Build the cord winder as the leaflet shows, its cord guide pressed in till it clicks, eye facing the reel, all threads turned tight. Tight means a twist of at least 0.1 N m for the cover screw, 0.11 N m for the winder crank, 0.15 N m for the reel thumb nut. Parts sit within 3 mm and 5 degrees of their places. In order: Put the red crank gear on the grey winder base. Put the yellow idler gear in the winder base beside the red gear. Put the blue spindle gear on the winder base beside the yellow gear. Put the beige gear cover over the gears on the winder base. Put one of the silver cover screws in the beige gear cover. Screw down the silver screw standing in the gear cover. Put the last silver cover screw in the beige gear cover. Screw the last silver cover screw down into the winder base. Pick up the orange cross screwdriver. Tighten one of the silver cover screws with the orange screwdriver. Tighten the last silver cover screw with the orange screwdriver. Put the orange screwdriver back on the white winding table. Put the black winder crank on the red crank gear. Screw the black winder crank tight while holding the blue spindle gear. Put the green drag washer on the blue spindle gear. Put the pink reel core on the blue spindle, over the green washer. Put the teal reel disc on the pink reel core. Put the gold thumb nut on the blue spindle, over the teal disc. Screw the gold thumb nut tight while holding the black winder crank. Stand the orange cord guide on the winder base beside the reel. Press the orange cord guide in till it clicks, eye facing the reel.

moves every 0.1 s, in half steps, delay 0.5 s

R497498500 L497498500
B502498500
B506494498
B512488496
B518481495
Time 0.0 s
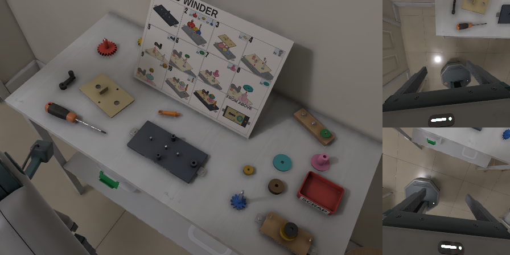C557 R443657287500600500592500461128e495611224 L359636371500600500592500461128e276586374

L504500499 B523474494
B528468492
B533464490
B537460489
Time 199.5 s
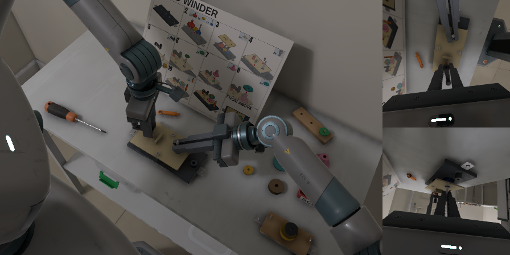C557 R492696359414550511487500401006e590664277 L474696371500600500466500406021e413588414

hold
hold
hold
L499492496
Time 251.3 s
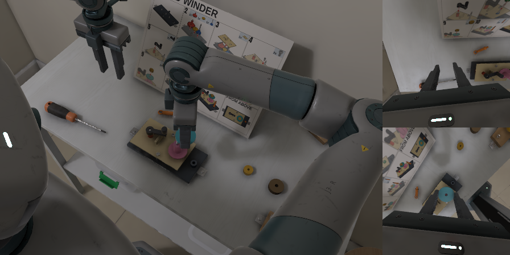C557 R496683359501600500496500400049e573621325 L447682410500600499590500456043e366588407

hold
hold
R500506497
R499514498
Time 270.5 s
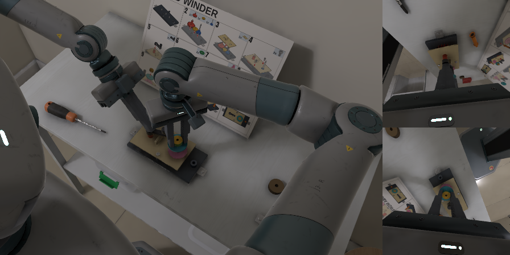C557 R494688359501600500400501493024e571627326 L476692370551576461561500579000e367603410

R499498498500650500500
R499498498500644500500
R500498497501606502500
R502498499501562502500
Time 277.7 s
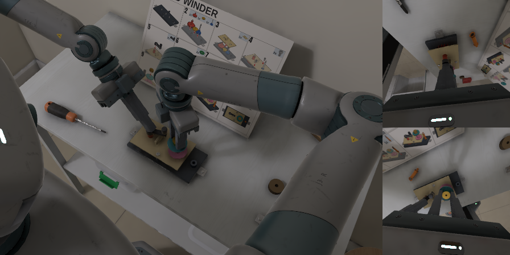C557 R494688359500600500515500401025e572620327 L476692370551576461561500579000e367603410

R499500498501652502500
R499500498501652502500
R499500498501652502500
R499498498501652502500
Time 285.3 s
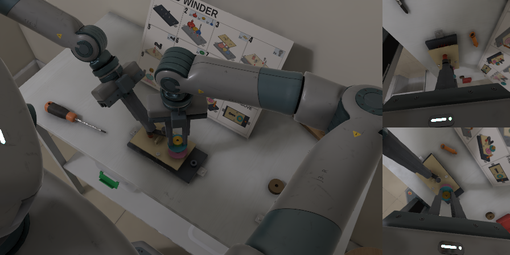C557 R494688359500600500598500483025e572615327 L476692370551576461561500580000e367603410

R500504497501654502500
R500504497500654500500
R499504498500654500500e499522498
R499504498500654500500
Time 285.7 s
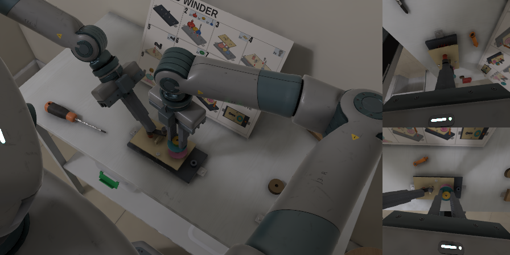C557 R494688359500600500554500416025e572618327 L476692370551576461561500580000e367603410

R499504498501652502500
R499504498501652502500
R499502498501652502500
R500502500501654502500
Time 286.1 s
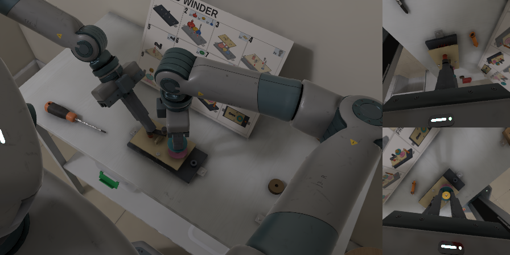C557 R494688359500600500485500401025e572622326 L476692370551576461561500580000e367603410

R500502500501654502500
R500502500501654502500
R500502500500654500500
R500502500502654499500
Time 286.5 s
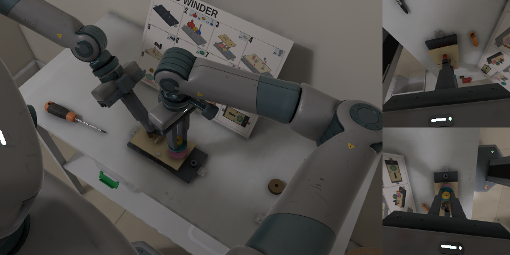C557 R494689359500600500413500452025e571625326 L476692370551576461561500579000e367603410

R500502500502654499500
R500502500502654499500
R502502499503654500500
R502502499501646502500
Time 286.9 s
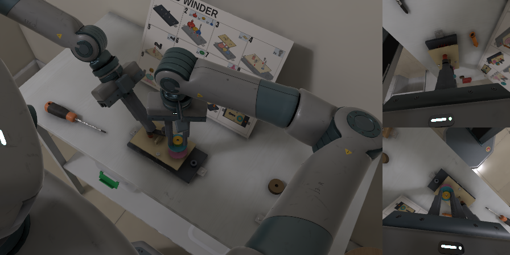C557 R494689359500600500402500521025e571630325 L476692370551576461561500580000e367603410

R502502499501608502500
hold
hold
hold
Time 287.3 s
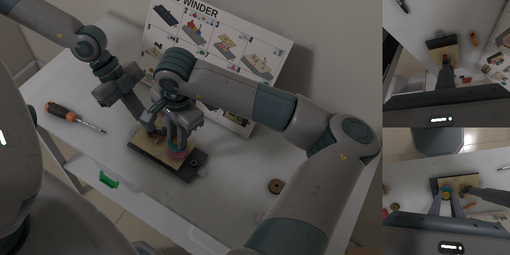C557 R494689359501600500449501586025e569635325 L476692370551576461561500579000e367603410

hold
hold
R502502499502502499511 L500508497
L502510496
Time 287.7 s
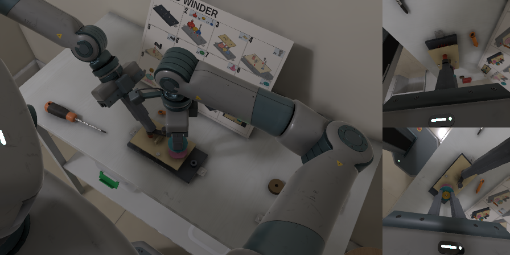C557 R494689359500600500502500600025e569638324 L476692370551576461561500579000e367603410

L502514496
L502516496
L502518496
R500500497501492502500e506482501 L502520496
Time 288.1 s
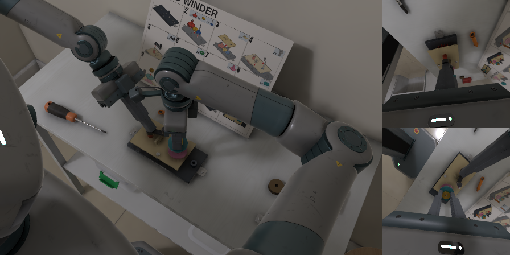C557 R494689359500600500504500600025e569638324 L476692370551576461561500579000e367603410

R500500500501454502500e513452505 L504524495
R502498499500410500500 L504526495
R502498499500374500500
R502498499500358500500
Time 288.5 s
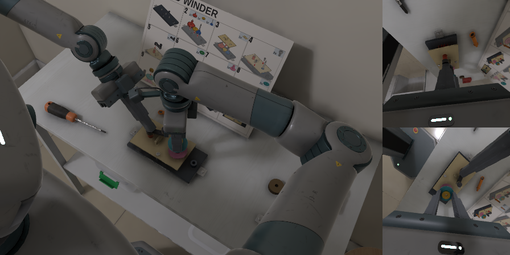C557 R494689359501600500505500600036e569638324 L476692370552576461561500579000e367603410

R502498499500350500500
R502496499500348500500
R502498499500346500500e503466505
R502498499500348500500
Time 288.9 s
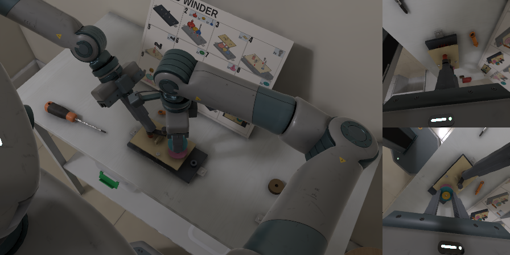C557 R493689359500600500477500597036e571631325 L476692370552576461561500579000e367604410

R502498499500348500500
R502498499500348500500
R502498499500346500500
R502500499500346500500
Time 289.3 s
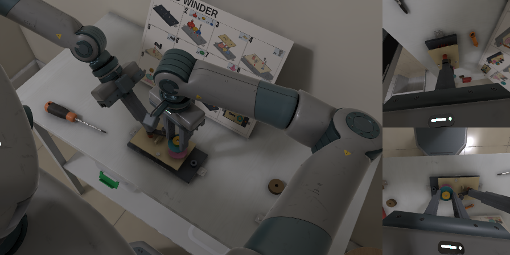C557 R493689359500600500414500551036e571627326 L476692370552576461561500579000e367604410

R502500499500346500500
R503498500500346500500
R502498499500348500500
R502498499499348498500
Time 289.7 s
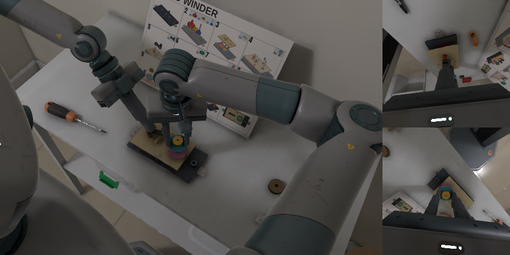C557 R493689359500600501404500472036e572622326 L476692370552576460561500579000e367604410

R502498499499348498500
R502498499500354500500
R502500499500392500500
hold
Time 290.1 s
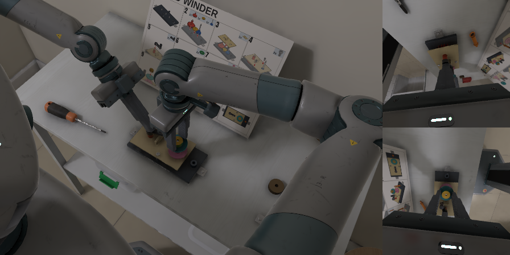C557 R494689359500600501466501406036e572619326 L476692370552576460561500579000e367604410

hold
R502500499500490500500
hold
hold
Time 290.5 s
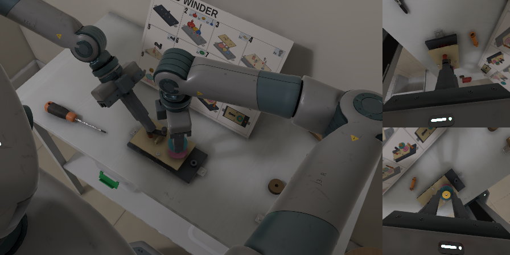C557 R493689359500600500535500406036e572616327 L476692370552576460561500579000e367604410

hold
R502498499500500500464
hold
hold
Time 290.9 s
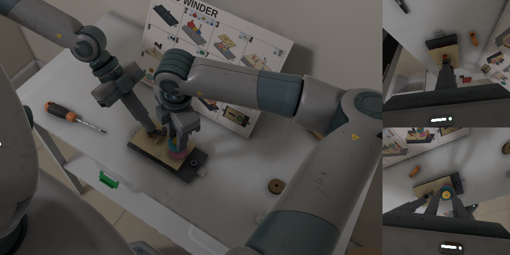C557 R494689359500600501552500414036e572616327 L476692370552576460561500579000e367604410

hold
hold
R502500499
R502502499500508500500
